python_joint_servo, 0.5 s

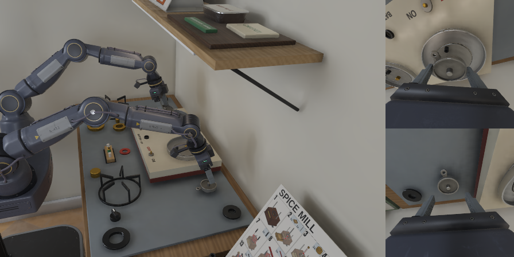R joints -5 68 -47 34 29 61 -15, 749 -320 92, 35 -3 -94, 8 100 0, 76. L joints -8 55 0 49 -16 62 -16, 698 137 152, 28 -13 -95, 44 90 0, 83. Torso joints 474. Base. Camera 348 -1190 827, 31 81 -50, 94 -33 4
right.servo_j([-0.083, 1.189, -0.825, 0.596, 0.510, 1.058, -0.263])
right.gripper.move(0.076)
left.servo_j([-0.136, 0.952, 0.007, 0.862, -0.277, 1.085, -0.272])
left.gripper.move(0.083)
torso.move(0.474)
base.move(0.000, 0.000, 0.000)

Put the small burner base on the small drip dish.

right.servo_j([-0.082, 1.212, -0.855, 0.611, 0.555, 1.028, -0.279])
left.servo_j([-0.075, 1.087, 0.088, 0.621, -0.260, 1.208, -0.563])
left.gripper.move(0.075)
